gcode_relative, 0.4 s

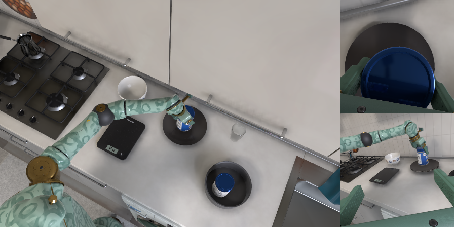R 389 -145 313, 18 98 -11, 98 -18 1, 110. L 669 417 132, 39 11 -91, 27 -96 0, 83. Camera 380 -177 1411, 15 43 -89, 96 -30 2

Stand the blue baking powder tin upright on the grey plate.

T1 G91 G1 X0.0 Y-0.1 Z0.0
T2 G91 G1 X1.7 Y2.0 Z-0.6 A0.1 B-0.1 C0.3 S73.1
